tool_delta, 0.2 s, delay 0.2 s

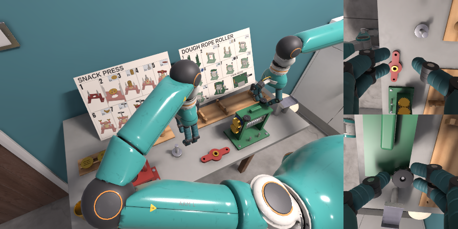R 355 562 551, 0 100 0, -56 -1 83, 28, tips 0 -22 145, 12 20 146, -12 24 147. L 20 505 351, 0 100 -1, -41 1 91, 28, tips 0 23 145, 12 -22 147, -12 -22 147. Base. Camera 726, -4 75 66, 100 5 0

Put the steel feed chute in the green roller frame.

R500500500500500500568t500465500i500535501m500532499 L500500500500500500501t500501500i500500500m500499500 B500500500
